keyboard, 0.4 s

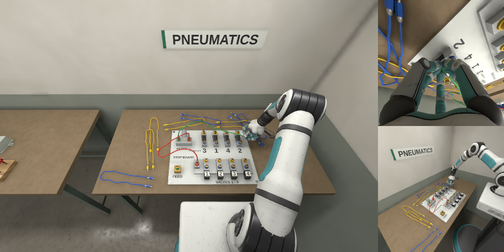R 387 841 605, -25 97 2, -96 -25 10, 12, tips 0 -8 145, 9 0 146, 11 13 145, -12 13 145, -9 0 146. Base. Camera 933, 0 77 64, 100 0 0

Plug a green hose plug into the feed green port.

> a20 f15 s53 k1 e6 l7 x12
